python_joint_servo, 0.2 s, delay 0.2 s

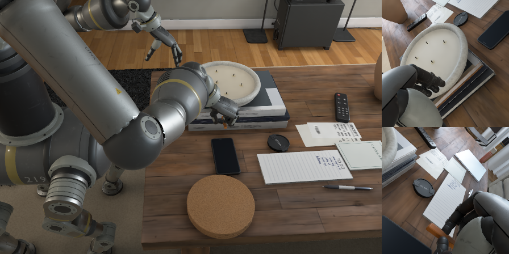R joints 77 32 -85 104 8 -72 83, 618 -51 606, 0 0 -100, 100 1 0, 0, tips 15 29 90, 16 45 92, 6 38 52, -9 35 48, -18 35 43. L joints 7 15 -8 144 3 -89 17, 432 178 679, -21 0 -98, -98 0 21, 81, tips 13 10 103, 18 -89 104, 3 -89 105, -11 -90 102, -24 -88 86. Torso joints 110. Camera 504 -679 1205, 2 72 -69, 100 -2 0
right.servo_j([1.343, 0.559, -1.483, 1.817, 0.134, -1.265, 1.445])
right.gripper.move(0.000)
right.move_thumb(0.015, 0.029, 0.090)
right.move_index(0.016, 0.045, 0.092)
right.move_middle(0.006, 0.038, 0.052)
right.move_ring(-0.009, 0.035, 0.048)
right.move_little(-0.018, 0.035, 0.043)
left.servo_j([0.122, 0.269, -0.137, 2.508, 0.053, -1.552, 0.298])
left.gripper.move(0.081)
left.move_thumb(0.013, 0.010, 0.103)
left.move_index(0.018, -0.089, 0.104)
left.move_middle(0.003, -0.089, 0.105)
left.move_ring(-0.011, -0.090, 0.102)
left.move_little(-0.024, -0.088, 0.086)
torso.move(0.110)

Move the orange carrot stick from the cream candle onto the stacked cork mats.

right.servo_j([1.291, 0.785, -1.494, 1.836, 0.096, -1.054, 1.458])
right.move_thumb(0.016, 0.034, 0.089)
right.move_index(0.017, 0.040, 0.089)
right.move_ring(-0.009, 0.035, 0.047)
left.servo_j([0.121, 0.269, -0.138, 2.508, 0.052, -1.552, 0.298])
